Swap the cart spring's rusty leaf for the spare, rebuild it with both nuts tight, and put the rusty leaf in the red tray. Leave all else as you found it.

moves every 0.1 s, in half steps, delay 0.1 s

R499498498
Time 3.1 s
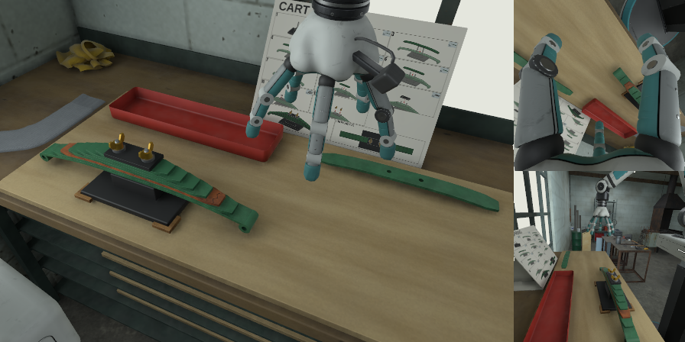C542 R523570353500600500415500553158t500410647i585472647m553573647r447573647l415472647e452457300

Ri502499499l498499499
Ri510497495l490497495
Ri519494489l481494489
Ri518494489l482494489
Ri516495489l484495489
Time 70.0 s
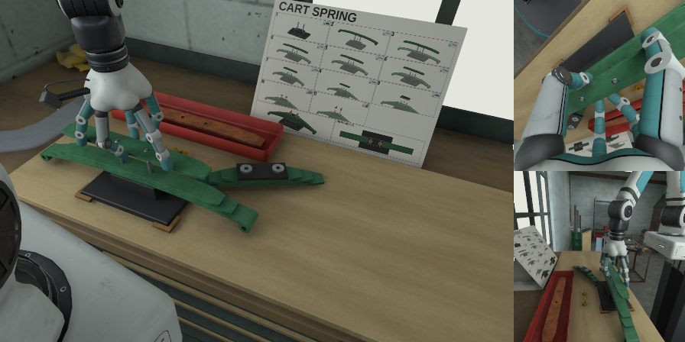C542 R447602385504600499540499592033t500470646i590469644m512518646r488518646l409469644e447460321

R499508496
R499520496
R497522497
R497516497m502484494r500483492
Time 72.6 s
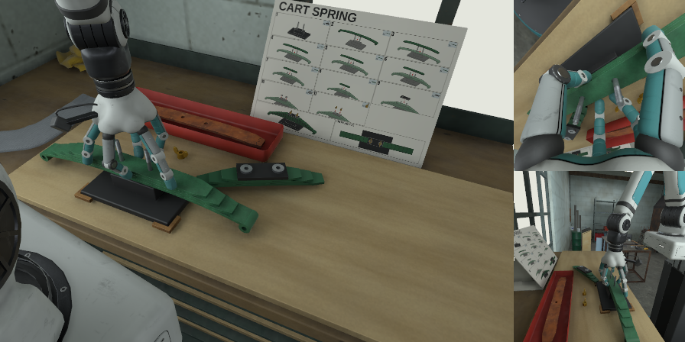C542 R447611385504600499540499592047t500463647i595468642m517524646r483524647l405468642e447464327

R503438497t500495500i513497491m505507500r495507500l487497491
R519440499501496502500t500499500i509497493l491498493
R541450502501490502500t500502500l494498495
R572472505500482504500t500503500i503499497
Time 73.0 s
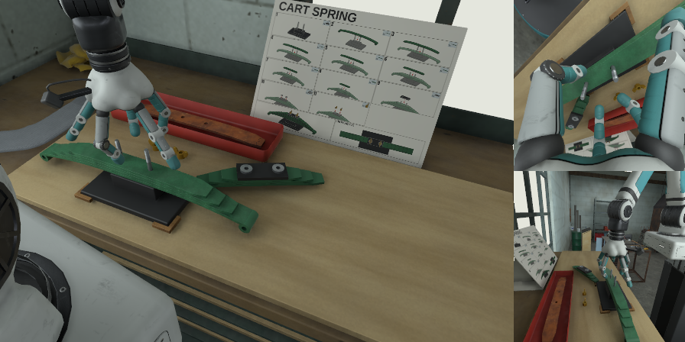C542 R449600385504600500538499593067t500456647i610464632m524533646r476532647l390464632e449459318

R602488509500474506500i503499497l498499498
R621498511502470506500
R630500512501468504500
R630508512501468504500
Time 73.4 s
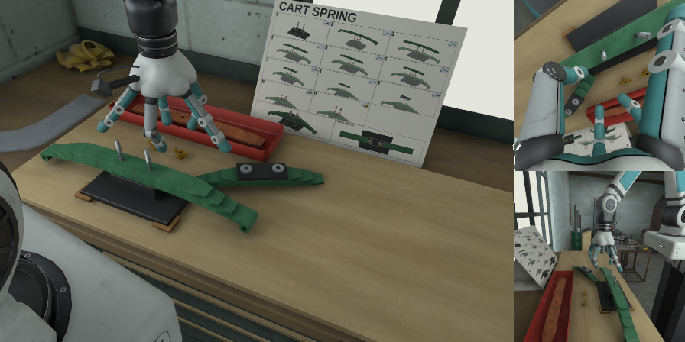C542 R471597388499600501519500598065t500459647i611464631m524533646r476532647l387463629e459461320

R628522510501468504500
R614552509501472504500
R599576508500476504500
R570578506501482502500
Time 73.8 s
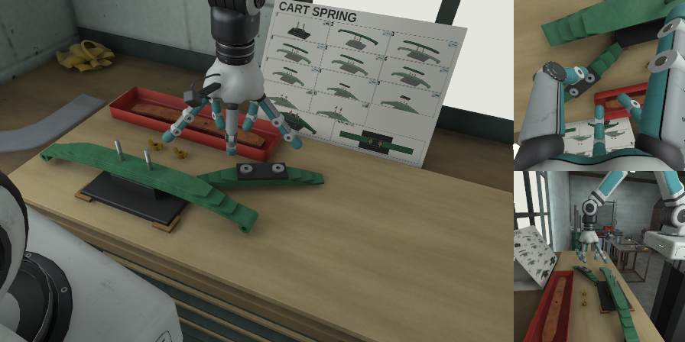C542 R497605391495600500498500600065t500459647i611464631m524533646r476533647l387463629e473469329

R546562502501488497500
R519534499501494497500
R506510498
hold
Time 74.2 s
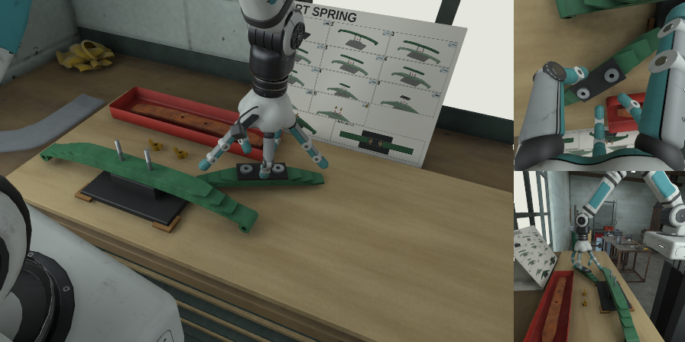C542 R505616392494600500490500599065t500459647i611464631m524533646r476533647l387463629e478475334

hold
R499518496
R498538494
R500548496
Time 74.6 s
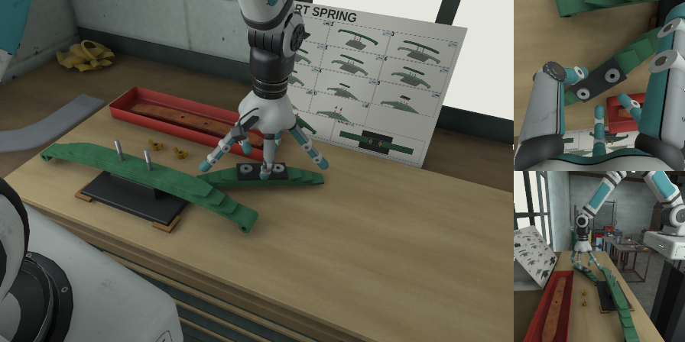C542 R505619392495600500490500599065t500459647i611464631m524533646r476533647l387463629e479477336

R501542497499500498500
R500526496
hold
hold
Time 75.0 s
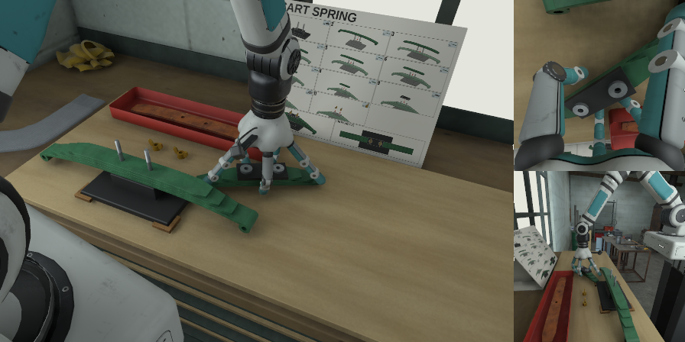C542 R505626391495600499490500599065t500459647i611464631m524533646r476533647l387463629e480481339

hold
R501500502501500502500t500502500m499499500r501498500
R501502504t500505500m497496500r503496500
R503502501t500505500r503496500
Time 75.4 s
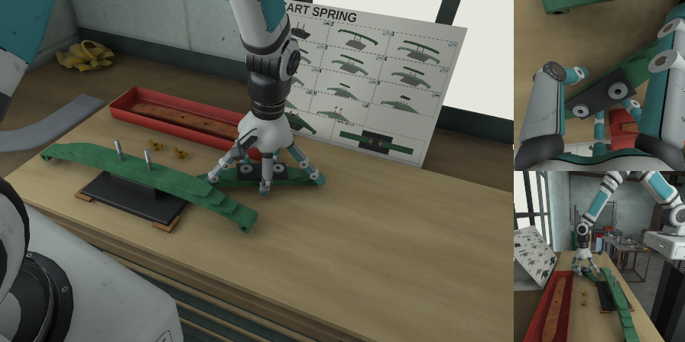C542 R505626392495600500490500599063t500460647i611464631m523532646r477532647l387463629e480481340

Rt500505500m497496500r503496500
Rt500505500m497496500r503496500
Rt500505500m497496500r503496500
Rt500505500m497496500r503496500
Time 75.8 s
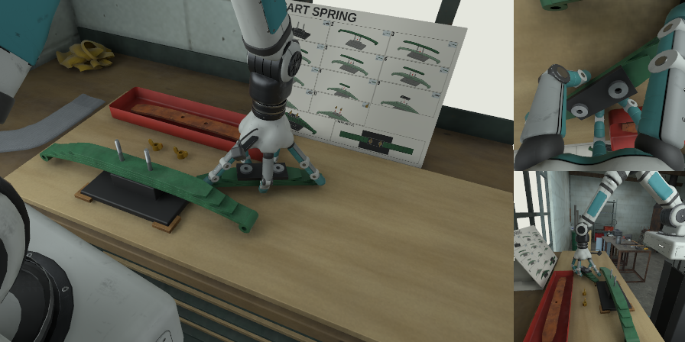C542 R505627392495600499490500599051t500467647i611464631m520527646r480527647l387463629e480481340

Rt500505500m497496500r503496500
Rt500500499m497496500r503496500
Rt500499499m497496500r503496500
Rm497496500r503496500
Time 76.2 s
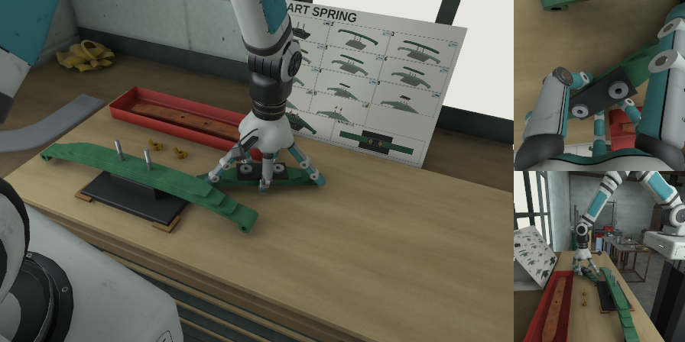C542 R505627392495600499490500599042t500469647i611464631m516523647r484522647l387463629e481481340

Rm497496500r503496500
Rm497496500r503495500
Rm500499500r501499499
Rt500511496i500501500m495492496r506492495l502501501
Rt500522490i497501502m490485490r511484489l504502504
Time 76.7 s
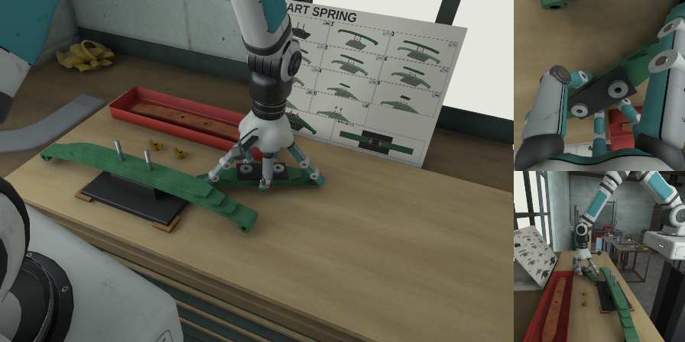C542 R505627392495600500490500599037t500468646i611464631m514520647r486519647l387463629e480481340

Rt500529484i494502505m485479485r514478485l506502505
Ri494502505m487479485l506502505
Rt500528484i496501503m489479486r511478486l506502505
Ri498501502m492479487l506502505
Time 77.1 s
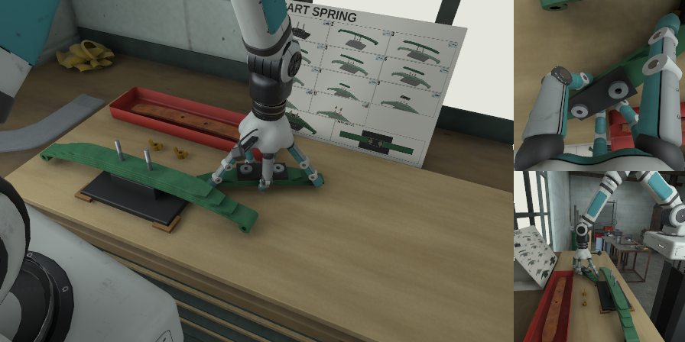C542 R505627392495600499490500599031t500471646i602467638m509518645r491518645l394466635e481481340

Ri499500501r508478486l506502504
Rm493478487r508478487l506502504
Ri499500500r507477487l505501503
Rl506502504
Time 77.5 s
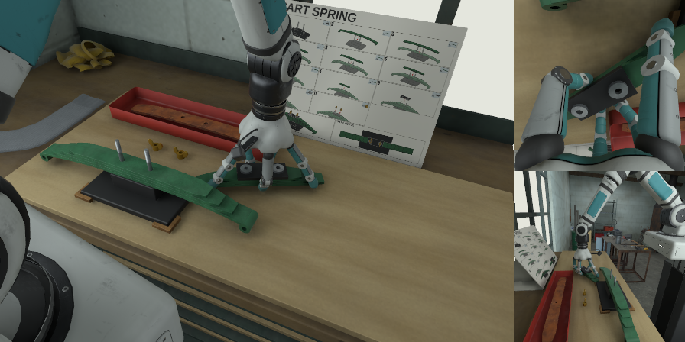C542 R505627392495600499490500599031t500471646i600468640m509518645r491518645l401468640e481481340

R499496498501498502500
Rm494478488r506477487
R501492497500500500500
R501486497m495477488r506476487l502501501
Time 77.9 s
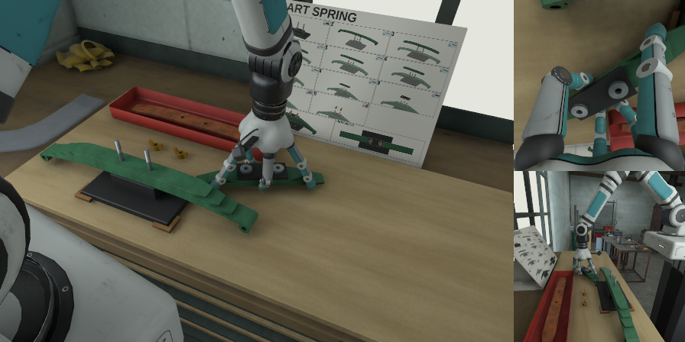C542 R505627392494600499489500599031t500471646i596468643m510518645r490518645l404468642e481481340

R501478497
R501470497
R501472497t500529483m495477487r505476486l502502501
R501474497
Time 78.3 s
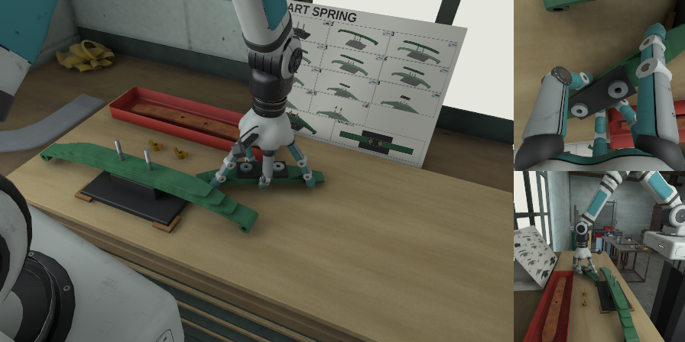C542 R505624392494600499489500599031t500470646i595468643m510518646r490518646l405468643e480479338

Rm496477487r504476486l503502501
hold
R501490497m497477487l504502502
R501476497
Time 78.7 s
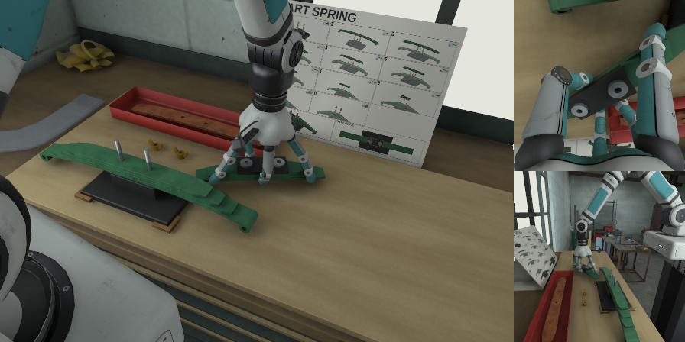C542 R505623392494600499489500599031t500470646i595468643m510518646r490518646l407469643e479479338

R499456498t500528484r503476487
R495424498500502500500
R488396496m498477487
R475376494499506498500
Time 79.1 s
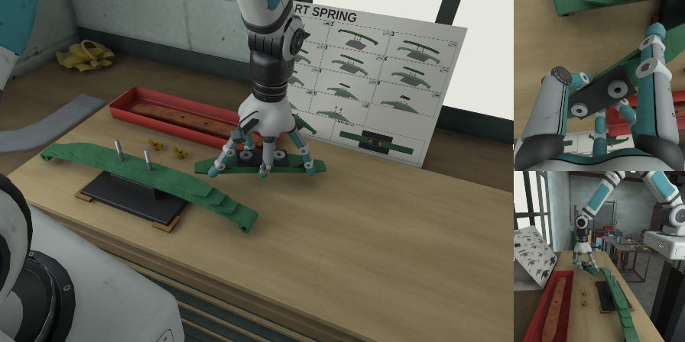C542 R504613392494600500490500600031t500470646i595468643m510517646r490517646l408468644e475471331

R455376493499512498500
R424404490499520496500t500529483m499477488r502476487
R394438486499528496500
R377468484497532499500
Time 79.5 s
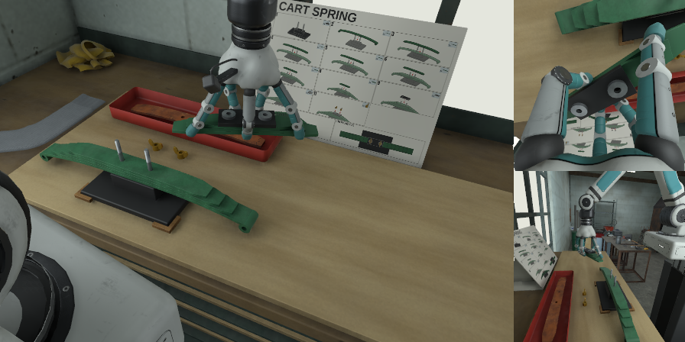C542 R492592391497600500501500600031t500470646i595468643m511517645r489517646l408468644e463461318

R372484483499534498500m500477488r501476487
R370494484499534498500
R372494483499532498500
R387492484498530501500
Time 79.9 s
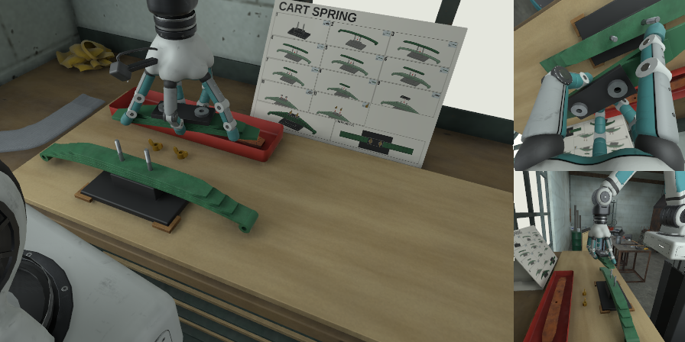C542 R464590388500600500526500597031t500470646i595468643m511517646r489517646l408468644e453457313

R408494487498524501500r500476488
R442510492499516503500
R471526496501508502500m501477489r499476488
R490526497
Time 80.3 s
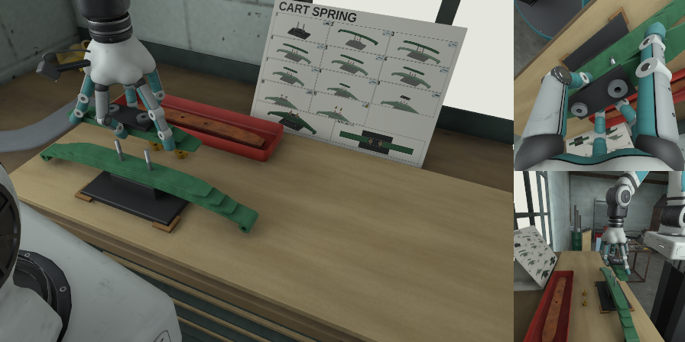C542 R447593385500600500540500591031t500470646i595467643m511517646r489517646l409468644e448458315

R497516499
hold
R501494497
Rm502477489r498475488
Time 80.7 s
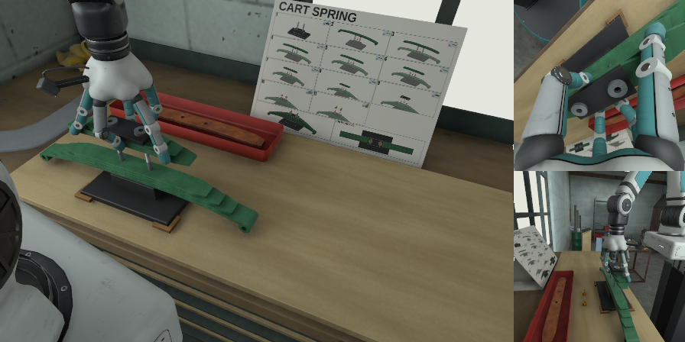C542 R447598385500600500541500591031t500470646i595467643m511517646r489517646l409468644e448459317

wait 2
R501492497
R503496497
R502500495499502498500m503477489r497475488
R502502495
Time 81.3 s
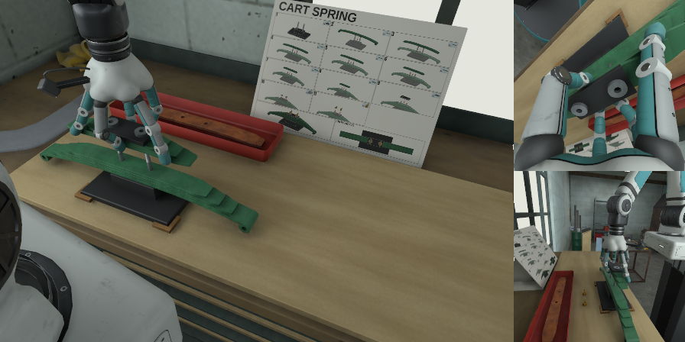C542 R447598385500600500541500591031t500470646i595467643m511517646r489517646l409468644e448459318

R500502496
R501502497
R501500497
R501498497
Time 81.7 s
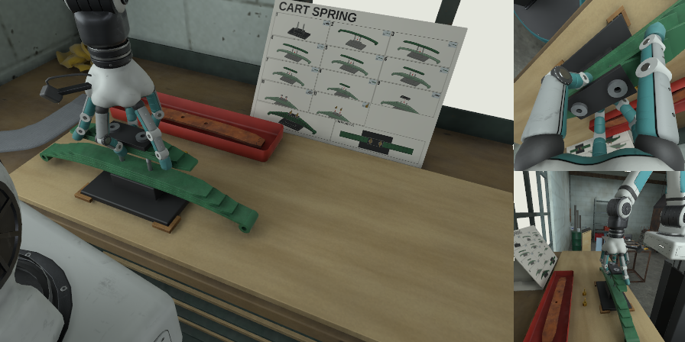C542 R447601385501600500542500591031t500470646i595467643m512517646r489517646l409468644e448460320

Rm504477489r496475488l502503501
hold
hold
R500498496
R501504497
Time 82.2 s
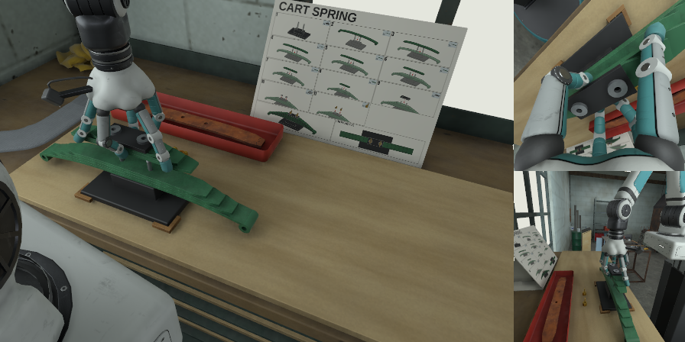C542 R447602385501600500542500591032t500470646i595467643m512517646r489517646l409468644e448460321

R501508497t500530482r495475488
R501506497
R501504497
R501502497
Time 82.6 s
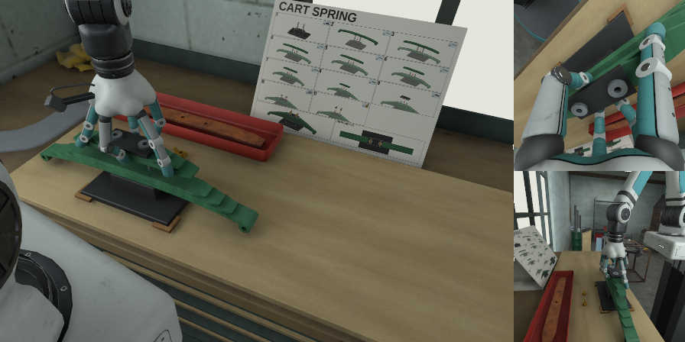C542 R447605385501600500542500591032t500470646i595467643m512517646r488517646l409469644e448462323

R499498496
R494494496m505477490r495475489
R501492497
R508494497
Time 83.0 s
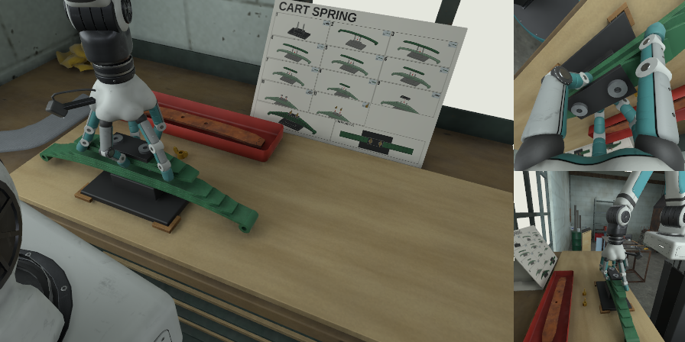C542 R447607385501600500541500591032t500470646i595467643m512517646r488517646l409469644e448462324

R503494497
R494494496
R499496496
R504494499
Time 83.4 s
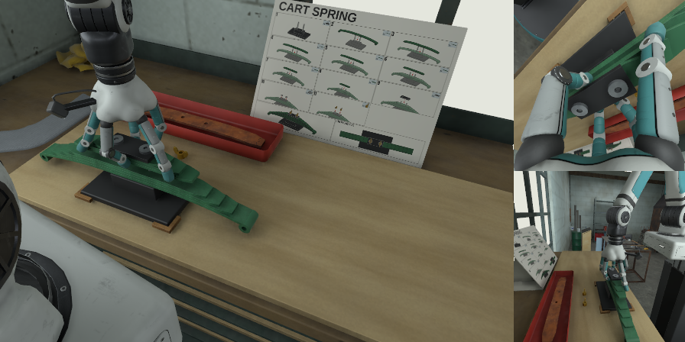C542 R447607385501600500541500591033t500470646i595467643m513517646r487517647l409469644e448463325

R504492499
R501490497
hold
hold
hold
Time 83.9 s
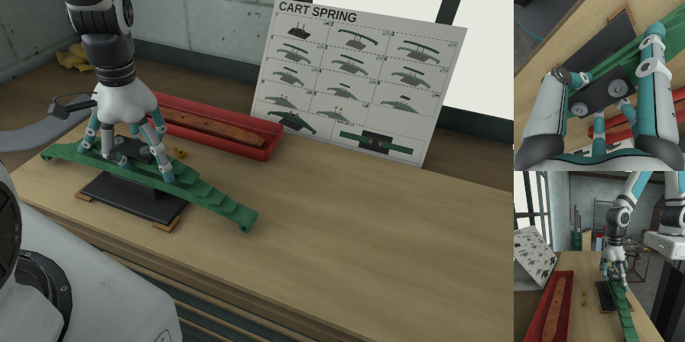C542 R447608385501600500542500591033t500470646i595467643m513517646r487517647l409469644e448463325

hold
R496492495
R493492494
R500492496
R508494497
R501494497
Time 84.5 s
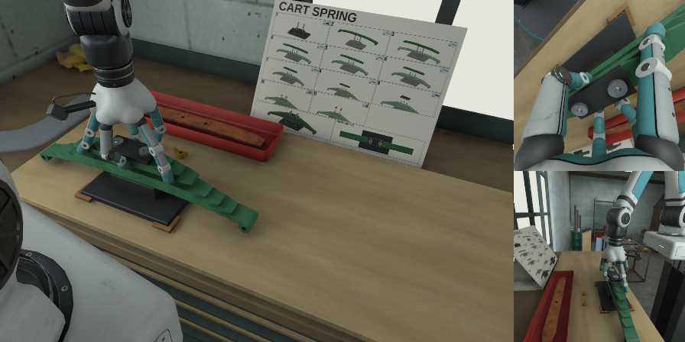C542 R447608385501600500541500591033t500470646i595467643m513517646r487517647l409469644e448463325

R494494496
R500496496
R508494497m502477489r497474488
R501494497
